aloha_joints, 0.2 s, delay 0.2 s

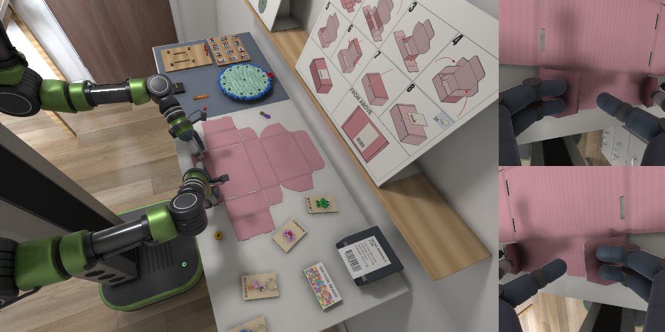R joints -5 -24 110 64 -70 76, 364 -58 49, 30 35 -88, 0 -93 -37, 31, tips 0 -24 129, 12 23 131, -12 25 131. L joints -3 -25 110 64 -72 75, 362 65 49, 31 -35 -88, 0 -93 37, 31, tips 0 24 130, 12 -24 131, -12 -24 131. Torso joints 681. Base. Camera 346 -415 723, 20 49 -85, 95 -32 3
[-0.052, -0.434, 1.918, 1.119, -1.250, 1.311, 0.24, 0.000, 0.024, 0.130, 0.012, -0.024, 0.131, -0.012, -0.024, 0.131, -0.084, -0.426, 1.914, 1.116, -1.226, 1.326, 0.25, 0.000, -0.024, 0.129, 0.012, 0.023, 0.131, -0.012, 0.025, 0.131, 0.681, 0.000, 0.000, 0.000]

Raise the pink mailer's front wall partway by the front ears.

[-0.059, -0.479, 1.984, 0.935, -1.199, 1.230, 0.13, 0.000, 0.016, 0.130, 0.012, -0.016, 0.131, -0.012, -0.016, 0.131, -0.084, -0.472, 1.977, 0.936, -1.185, 1.244, 0.14, 0.000, -0.017, 0.129, 0.012, 0.015, 0.131, -0.012, 0.017, 0.131, 0.681, 0.000, 0.000, 0.000]
